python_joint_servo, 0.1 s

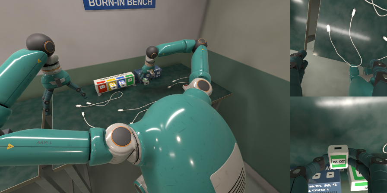R joints 148 85 -98 125 -82 81 172, 484 -217 91, 26 -4 -96, 23 97 2, 33, tips 0 -26 145, 12 25 146, -12 25 147. L joints 141 97 -67 113 -56 115 -33, 391 301 224, -1 0 -100, 0 -100 0, 126, tips 0 75 145, 12 -74 147, -12 -74 147. Torso joints 297. Base. Camera -144 335 600, 59 -52 -62, -65 -76 2
right.servo_j([2.580, 1.486, -1.706, 2.179, -1.428, 1.411, 3.003])
right.gripper.move(0.033)
right.move_thumb(0.000, -0.026, 0.145)
right.move_index(0.012, 0.025, 0.146)
right.move_middle(-0.012, 0.025, 0.147)
left.servo_j([2.468, 1.686, -1.162, 1.978, -0.977, 2.007, -0.570])
left.gripper.move(0.126)
left.move_thumb(0.000, 0.075, 0.145)
left.move_index(0.012, -0.074, 0.147)
left.move_middle(-0.012, -0.074, 0.147)
torso.move(0.297)
base.move(0.000, 0.000, 0.000)

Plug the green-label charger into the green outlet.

right.servo_j([2.591, 1.305, -1.759, 2.039, -1.421, 1.337, 3.010])
right.gripper.move(0.019)
right.move_thumb(0.000, -0.002, 0.135)
right.move_index(0.012, 0.006, 0.141)
right.move_middle(-0.012, 0.005, 0.140)
left.servo_j([2.466, 1.687, -1.163, 1.980, -0.977, 2.005, -0.571])
